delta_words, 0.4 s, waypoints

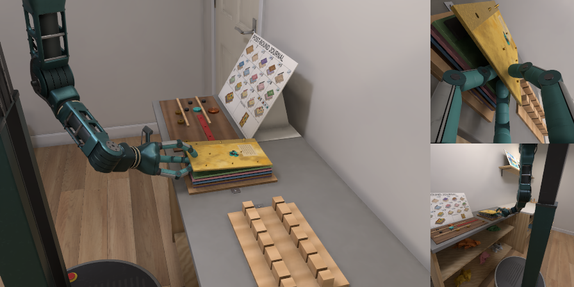R -68 564 903, 95 20 23, 30 -49 -82, 15, tips 0 -16 152, 16 9 152, -11 7 150. Base. Camera 630, 0 49 87, 100 0 0

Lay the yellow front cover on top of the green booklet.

R left 3 up 1 near 2 tipnear 2 ccw 3 tipleft 6 open 11t500498501i501501500m489506504 B500500500
